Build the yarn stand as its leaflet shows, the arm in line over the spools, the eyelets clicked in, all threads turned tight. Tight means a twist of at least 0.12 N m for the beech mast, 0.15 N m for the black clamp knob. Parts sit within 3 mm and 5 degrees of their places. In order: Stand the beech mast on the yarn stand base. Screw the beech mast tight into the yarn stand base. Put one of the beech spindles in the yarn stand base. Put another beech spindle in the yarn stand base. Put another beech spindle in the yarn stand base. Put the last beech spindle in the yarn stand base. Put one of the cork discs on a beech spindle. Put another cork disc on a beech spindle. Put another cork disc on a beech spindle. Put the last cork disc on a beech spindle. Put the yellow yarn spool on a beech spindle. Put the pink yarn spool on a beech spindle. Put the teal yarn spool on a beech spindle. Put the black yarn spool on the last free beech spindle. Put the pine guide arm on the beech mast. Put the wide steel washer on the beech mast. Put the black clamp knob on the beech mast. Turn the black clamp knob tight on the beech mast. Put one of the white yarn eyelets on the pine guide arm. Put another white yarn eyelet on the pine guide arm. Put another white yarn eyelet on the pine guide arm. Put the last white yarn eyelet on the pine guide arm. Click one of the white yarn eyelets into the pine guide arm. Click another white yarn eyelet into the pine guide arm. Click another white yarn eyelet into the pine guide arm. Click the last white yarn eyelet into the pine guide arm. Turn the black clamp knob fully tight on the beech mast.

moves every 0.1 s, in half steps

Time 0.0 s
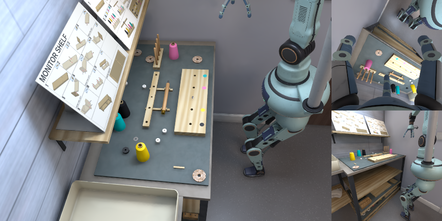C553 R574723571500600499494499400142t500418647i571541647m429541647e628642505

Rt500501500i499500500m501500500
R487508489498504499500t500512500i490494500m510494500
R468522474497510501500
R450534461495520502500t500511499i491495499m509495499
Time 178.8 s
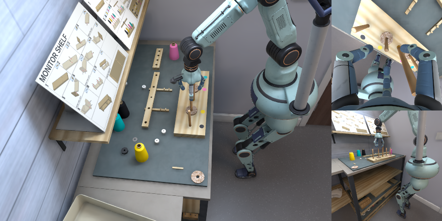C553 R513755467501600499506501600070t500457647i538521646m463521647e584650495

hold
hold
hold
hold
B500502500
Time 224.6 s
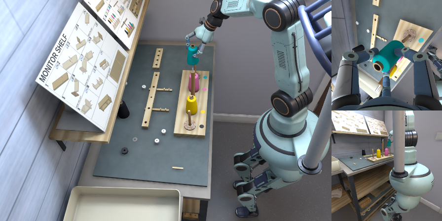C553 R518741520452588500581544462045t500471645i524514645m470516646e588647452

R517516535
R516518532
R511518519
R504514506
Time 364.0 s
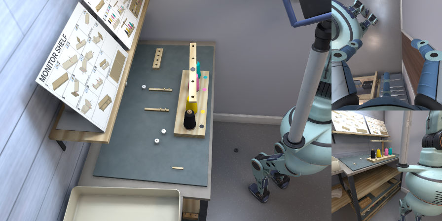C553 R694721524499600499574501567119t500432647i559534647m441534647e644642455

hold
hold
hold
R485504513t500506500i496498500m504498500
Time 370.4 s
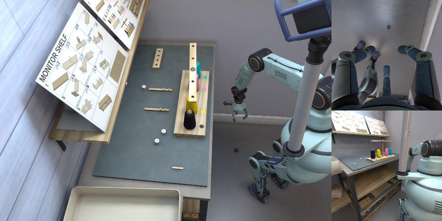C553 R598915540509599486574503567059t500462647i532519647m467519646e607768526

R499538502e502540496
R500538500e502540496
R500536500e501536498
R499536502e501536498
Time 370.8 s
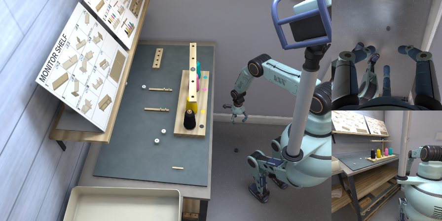C553 R598923540509599486574503567059t500462647i532519647m467519646e608777525

R500538500e501538498
R499536502e500536500
R499540502e500540500
R500540500e499540502
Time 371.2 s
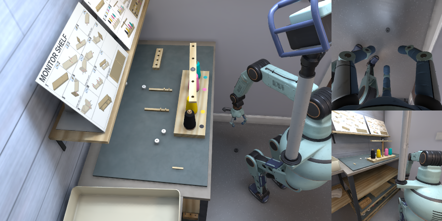C553 R598931540509599486574503567059t500462647i532519647m467519646e608786525

R500542500e499540502
R500544500e499544502
R500540500e498538504
R499538502e497536505
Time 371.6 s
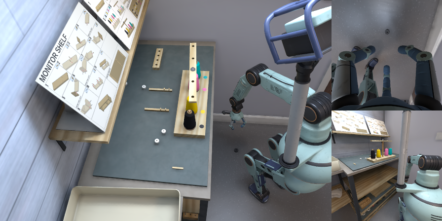C553 R598941540508599487574503567059t500462647i532519647m467519646e608795525

R500542500e497540505
R500540500e497536507
R499538502e496536509
R499542502e496540509
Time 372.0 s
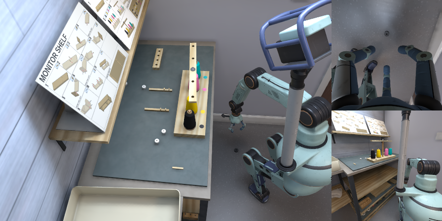C553 R598950540508599486574503567059t500462647i532519647m467519646e607804527

R499538502e494536508
R500538500e494536508
R499534502e494532508
R500536500e496532509
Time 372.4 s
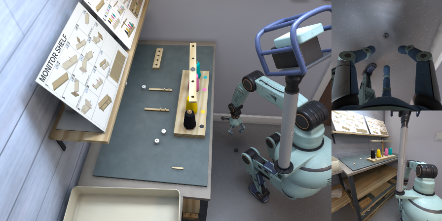C553 R598957540509599487574503567059t500462647i532519647m467519646e606811529

R500536500e496534509
R499532502e494530508
R500530500e494526508
R501524498e495522506
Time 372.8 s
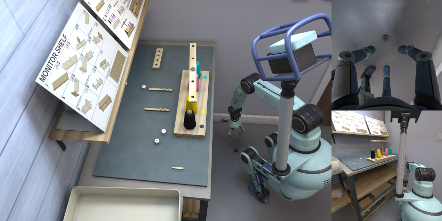C553 R598965540509599487574503567059t500462647i532519647m467519646e604818531

R500516500e498514504
R500508500
hold
R500502500
hold
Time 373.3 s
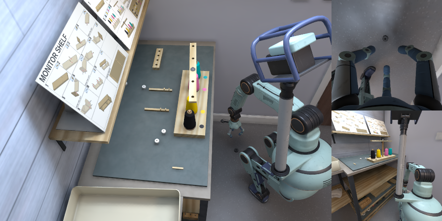C553 R598967540509599486574503567059t500462647i532519647m467519646e604820531

hold
R506522492504500502500t500503500i497498500m502499500
R513544482506498505500t500504499i495497498m504498499
R515556478508498506500t500513497i484490495m516491496
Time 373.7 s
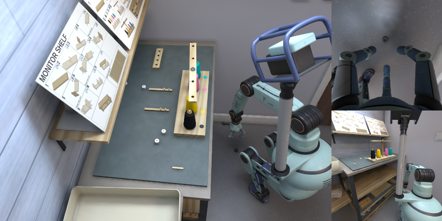C553 R600973538506599489574502568053t500465646i529517646m469518646e605824530

R515560478511500505500t500503499i496497499m504498499
R514562480509500504500t500510497i487493496m512493496
R514564480508500506500t500495502i507504503m494503503
R516566481508500506500
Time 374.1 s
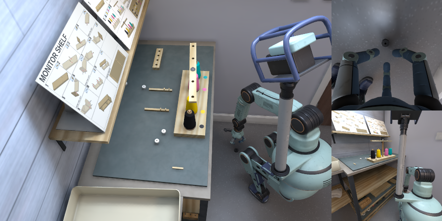C553 R602985534503600495574501568034t500473644i520512644m478513644e607836528

R512564484507500503500
R509566486505500503500m496502501
R507564490505500503500i502501500
R506556492
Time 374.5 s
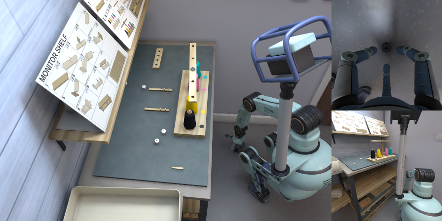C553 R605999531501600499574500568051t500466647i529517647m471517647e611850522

R504544495504500502500
R501524498
hold
hold
R502500501
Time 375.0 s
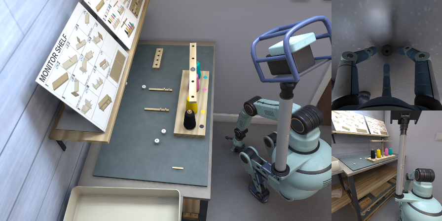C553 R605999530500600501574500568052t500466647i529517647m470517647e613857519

R502502501
R500512500500492500500
R500524500500484500500
R500526500500482500500
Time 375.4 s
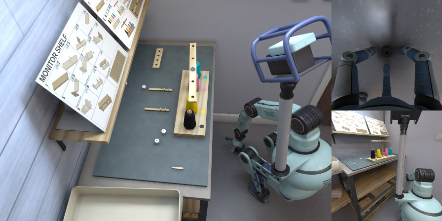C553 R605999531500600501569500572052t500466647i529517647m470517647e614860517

R500522500500486500500
R500522500500492500500
R500520500
hold
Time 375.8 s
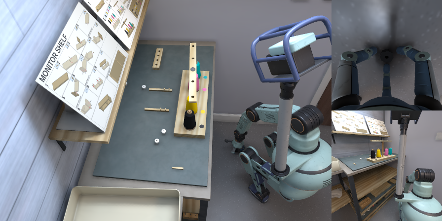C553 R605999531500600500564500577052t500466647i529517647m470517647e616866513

hold
hold
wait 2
Rt500506500i495497500m506497500
Rt500512500i490494500m511494500
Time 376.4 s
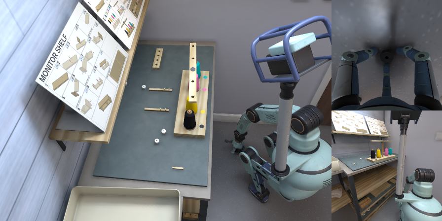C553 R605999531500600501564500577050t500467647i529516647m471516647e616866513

Rt500512500i490494500m511494500
hold
Rt500506498i492496497m508495497
Rt500513494i483491492m517490491
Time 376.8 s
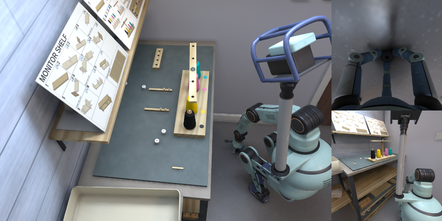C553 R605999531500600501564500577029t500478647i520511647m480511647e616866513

Rt500520489i475486484m526485483
Rt500520489i475485484m526485483
hold
R500490500
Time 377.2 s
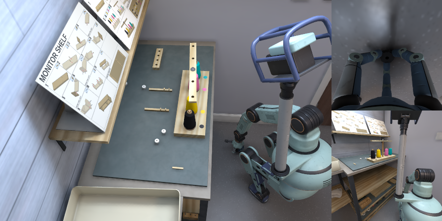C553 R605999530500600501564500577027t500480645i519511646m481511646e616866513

R500478500t500519491
R498462504496500498500
R496448509495500497500
R491436514493500497500
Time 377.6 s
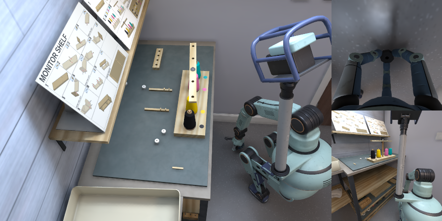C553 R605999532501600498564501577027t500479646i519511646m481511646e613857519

R490426517492500494500
R489422519490500493500
R488422521490500493500
R484420524491500496500
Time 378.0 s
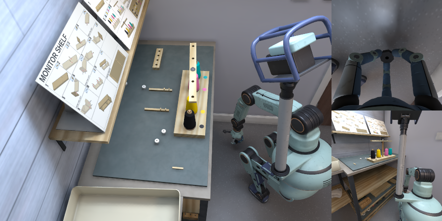C553 R602986536505600492564503577027t500479646i519511646m481510646e608840526

R485426522491500496500
R488438521492500494500
R490452515
R496474509496500498500
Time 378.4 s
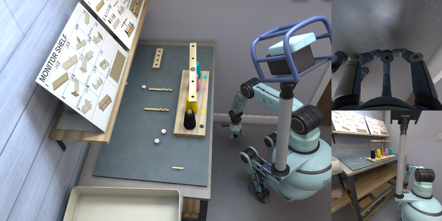C553 R600974539508599488564504576027t500479646i519511646m481510646e606828530

R498492504
hold
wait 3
R500498500
R500492500e500492500
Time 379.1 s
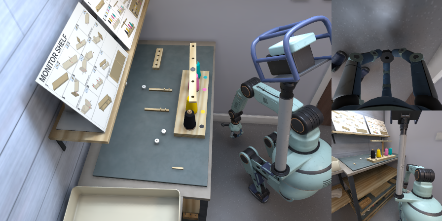C553 R600973540508599487564505576027t500479646i519511646m481510646e606827530

R500484500e501484498
R500476500e502478496
R500466500e503468495
R500458500e503460493
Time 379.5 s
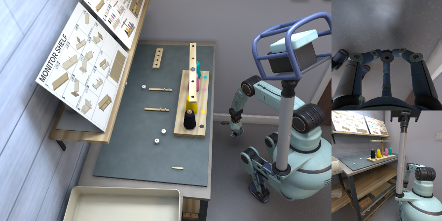C553 R600968540508599487564505576027t500479646i519511646m481510646e606821530

R500450500e503452493
R500446500e503448493
R500450500e503452493
R499460502e504462491
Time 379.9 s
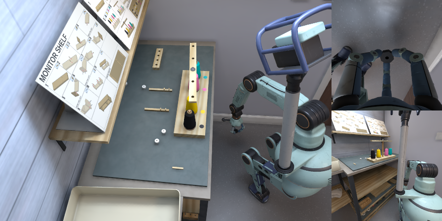C553 R599957540508599487564505576027t500479646i519511646m481510646e607810528

R499466502t500519490i476485485m526487484e504470491
R499462502e504464491
R500464500e504466491
R499464502e504466491
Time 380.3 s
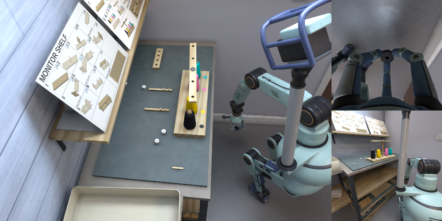C553 R599948540508599487564505576027t500480646i519510646m482511646e608803526

R500462500e503464493
R501462498m525485485e503462495
R499462502e503462495
R499464502e503466495
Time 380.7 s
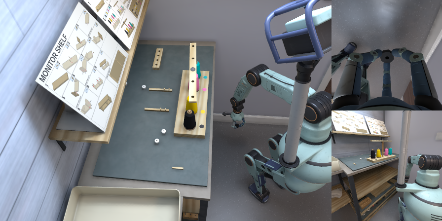C553 R599940540508599487564505576027t500479646i519510646m482511646e609795525

R500462500e502462496
R501460498e501460498
R500462500e501462498
R500464500e500464500
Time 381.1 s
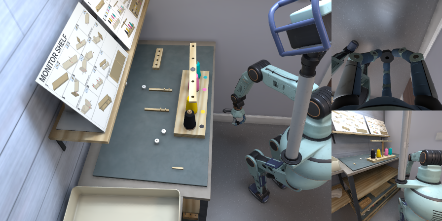C553 R599932540508599487564505576027t500479646i519510646m482511646e609787524

R500464500e499462502
R500468500e499466502
R500470500e500470500
R499464502e499464502
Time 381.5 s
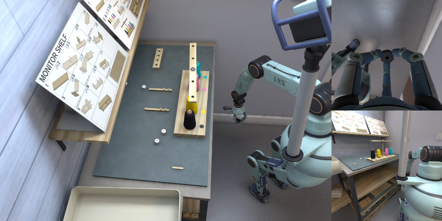C553 R599924540508599487564505576027t500479646i519510646m481511646e609779525

R499460502e498460504
R500460500e498458504
R499458502e497456505
R499464502e497462505
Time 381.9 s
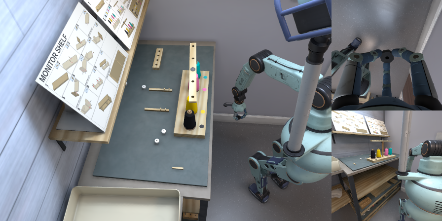C553 R599916541508599487564505576027t500479646i519510646m481511646e608770526

R500472500e498470504
R500466500e496464505
R500468500e496464505
R501474498e495470506
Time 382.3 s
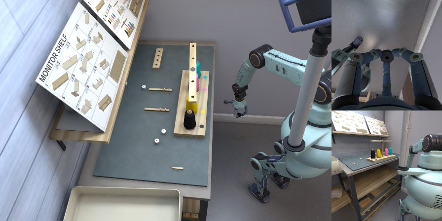C553 R599907541508599487564505576027t500479646i519510646m481511646e608762527

R502486496
R502494496
R503500493
R499494502
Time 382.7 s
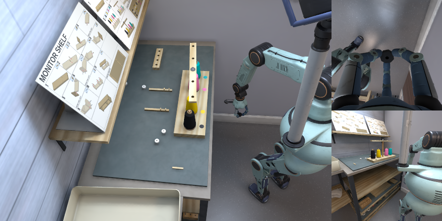C553 R600906540508599487564505576027t500479646i519510646m481511646e607760527

hold
hold
R499494502500498500500
R500476500499490502500
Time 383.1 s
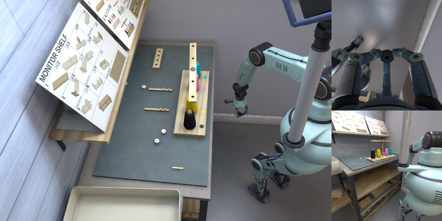C553 R600905540508599487564505577027t500479646i519510646m481511646e607760527

R499452502498482504500
R503430504498474504500
R505418503498466504500
R505410504500464504500i475486485m524485485
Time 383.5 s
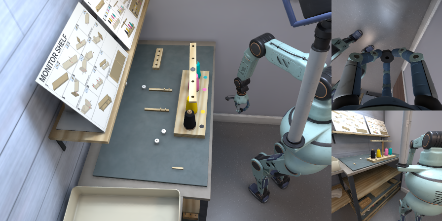C553 R600892540508599488548507588027t500479646i519510646m481511646e606745530

R505408504499464506500
R506412505497464505500
R508410506498464504500
R510410507498464504500
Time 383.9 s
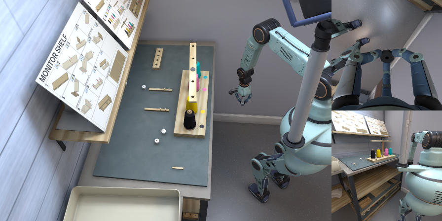C553 R601872542506599490521509597027t500479646i519511646m481510646e608724531

R510410507498464504500
R512414508498464504500
R514412509498464504500
R514412509498464504500
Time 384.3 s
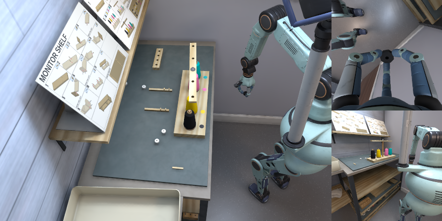C553 R604852543505599491493510599027t500479646i519511646m481510646e612706528

R514410509499464502500
R515412510499464502500
R515414510500464504500
R517410510500464504500
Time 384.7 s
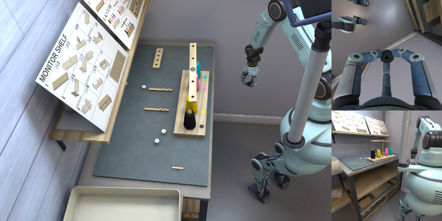C553 R607832545505600492466509593027t500479646i519511646m481510646e618688522

R518412509499464502500
R520412510499464502500
R520410510499462502500
R520412510499464502500i476485485m525486485
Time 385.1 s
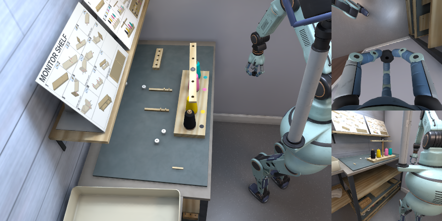C553 R611812547504600494440508580027t500479646i519511646m481510646e625673514

R522412510501464503500
R522414509501464503500
R524412509499464502500
R526410510499464502500
